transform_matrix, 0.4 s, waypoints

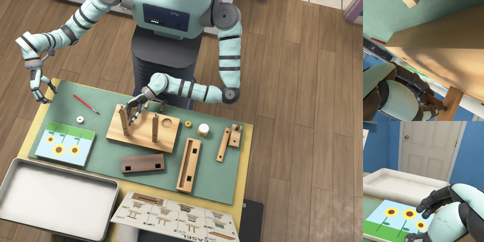R 514 -352 182, 19 59 -79, 98 -15 13, 33, tips 13 16 104, 20 62 105, 6 62 105. L 493 -55 84, 100 -3 -3, 4 91 41, 10, tips 13 -27 104, 20 -51 106, 5 -48 105. Base. Camera 999 161 1312, -41 -1 -91, -21 97 9
right matrix: 0.040 0.980 0.194 0.514 0.796 -0.149 0.587 -0.352 0.605 0.131 -0.786 0.182; gripper: 0.033; thumb: 0.013 0.016 0.104; index: 0.020 0.062 0.105; middle: 0.006 0.062 0.105
left matrix: -0.011 0.041 0.999 0.493 0.410 0.911 -0.033 -0.055 -0.912 0.409 -0.027 0.084; gripper: 0.010; thumb: 0.013 -0.027 0.104; index: 0.020 -0.051 0.106; middle: 0.005 -0.048 0.105
base: 0.000 0.000 0.000

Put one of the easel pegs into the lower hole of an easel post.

right matrix: 0.040 0.980 0.194 0.514 0.796 -0.149 0.587 -0.352 0.604 0.131 -0.786 0.182; gripper: 0.034; thumb: 0.012 0.016 0.104; middle: 0.006 0.063 0.105
left matrix: -0.011 0.042 0.999 0.499 0.410 0.911 -0.034 -0.055 -0.912 0.410 -0.027 0.084; gripper: 0.000; thumb: 0.014 -0.032 0.103; index: 0.020 -0.047 0.104; middle: 0.006 -0.048 0.104
